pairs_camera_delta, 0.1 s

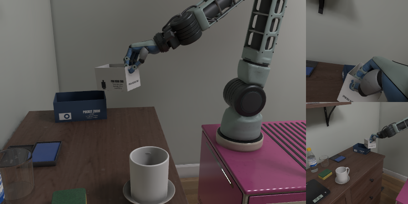R -73 -102 964, -42 91 0, -88 -41 25, 0, tips 13 35 104, 17 46 106, 3 43 104, -11 40 102, -23 41 92. Camera 415, 1 -94 -34

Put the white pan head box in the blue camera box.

position x=-21 y=-5 z=+8 rotation rx=-0.4 ry=-8.1 rz=-2.5 grip=+1 thumb thumb_x=+1 thumb_y=+13 thumb_z=-5 index index_x=+0 index_y=-9 index_z=-4 middle middle_x=+0 middle_y=-2 middle_z=-1 ring ring_x=+0 ring_y=-1 ring_z=-1 little little_x=+0 little_y=+1 little_z=+0
